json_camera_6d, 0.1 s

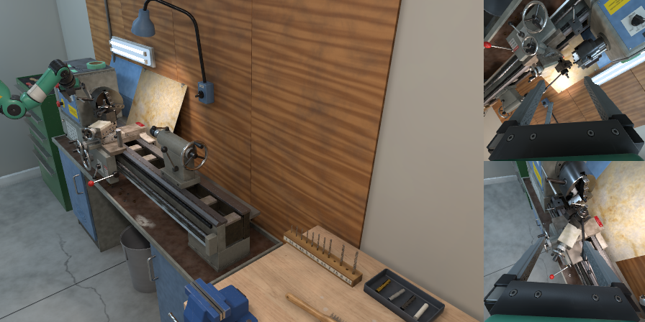R -766 -296 1839, -4 35 94, 98 -18 11, 80. L -1034 -255 1879, 75 8 65, -36 -78 51, 80. Base. Camera 919, 0 -89 -45
{"right": {"position": [-0.766, -0.296, 1.839], "rotation": [-0.210, -0.919, 0.333, 0.977, -0.183, 0.111], "gripper": 0.080}, "left": {"position": [-1.034, -0.255, 1.879], "rotation": [-0.553, 0.619, 0.558, -0.357, -0.781, 0.513], "gripper": 0.080}, "base": [0.000, 0.000, 0.000]}

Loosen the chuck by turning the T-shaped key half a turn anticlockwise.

{"right": {"position": [-0.766, -0.297, 1.840], "rotation": [-0.210, -0.919, 0.333, 0.977, -0.182, 0.112], "gripper": 0.080}, "left": {"position": [-1.033, -0.256, 1.880], "rotation": [-0.553, 0.619, 0.558, -0.356, -0.781, 0.513], "gripper": 0.080}, "base": [0.052, 0.017, 0.016]}
